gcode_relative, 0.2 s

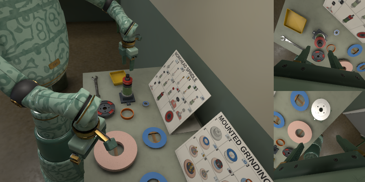R 468 -238 278, 0 0 -100, 0 -100 0, 110. L 341 299 246, 0 1 -100, 86 -52 -1, 60. Base. Camera 684 -469 811, -25 70 -67, 92 39 6

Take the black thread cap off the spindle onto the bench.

T2 G91 G1 X1.1 Y-0.9 Z-18.4 A0.0 B0.0 C0.0 S34.3
